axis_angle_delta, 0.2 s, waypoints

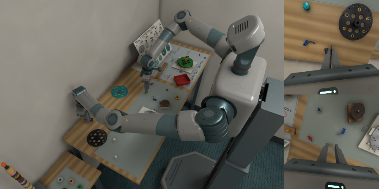R 575 -186 51, 0 0 -100, -25 97 0, 27. L 792 222 18, 0 0 -100, -28 96 0, 6. Base. Camera 85 754 1139, 33 -59 -73, -87 -49 -1

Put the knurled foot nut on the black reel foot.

right position: 0.0 0.0 0.0; rotation: -0.54 0.44 -0.72 0.1
left position: 0.0 0.0 0.8; gripper: 0.0
base: 0.0 0.0 0.0
